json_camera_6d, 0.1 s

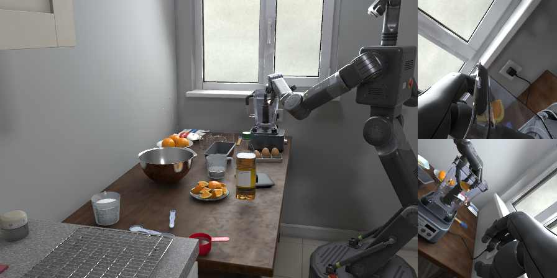R 661 -239 2189, -37 79 48, -88 -47 9, 31, tips 15 23 124, 21 70 126, 4 70 125, -13 71 121, -27 72 109. L 361 -218 2166, -15 75 65, -28 60 -75, 37, tips 16 -19 124, 24 -72 125, 6 -71 125, -10 -41 59, -22 -40 53. Base. Camera 653, -1 -96 -26
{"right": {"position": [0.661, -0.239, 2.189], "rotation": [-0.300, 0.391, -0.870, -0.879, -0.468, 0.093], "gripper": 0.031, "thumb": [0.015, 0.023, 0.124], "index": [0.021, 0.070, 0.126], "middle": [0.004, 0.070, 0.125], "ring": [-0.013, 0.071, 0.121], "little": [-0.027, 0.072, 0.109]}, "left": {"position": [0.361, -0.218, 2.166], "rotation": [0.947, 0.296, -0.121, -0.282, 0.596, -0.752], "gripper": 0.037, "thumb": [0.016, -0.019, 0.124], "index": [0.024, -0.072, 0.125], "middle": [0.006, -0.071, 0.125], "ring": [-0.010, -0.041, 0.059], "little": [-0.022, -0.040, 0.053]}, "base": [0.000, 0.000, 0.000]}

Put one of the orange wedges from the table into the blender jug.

{"right": {"position": [0.661, -0.239, 2.189], "rotation": [-0.300, 0.390, -0.870, -0.879, -0.468, 0.093], "gripper": 0.031, "thumb": [0.015, 0.024, 0.124], "index": [0.021, 0.070, 0.126], "middle": [0.004, 0.070, 0.125], "ring": [-0.013, 0.070, 0.121], "little": [-0.028, 0.073, 0.109]}, "left": {"position": [0.361, -0.218, 2.164], "rotation": [0.947, 0.296, -0.121, -0.282, 0.596, -0.752], "gripper": 0.022, "thumb": [0.015, -0.025, 0.124], "index": [0.023, -0.069, 0.125], "middle": [0.006, -0.069, 0.124], "ring": [-0.010, -0.042, 0.059], "little": [-0.021, -0.040, 0.053]}, "base": [0.000, 0.000, 0.000]}
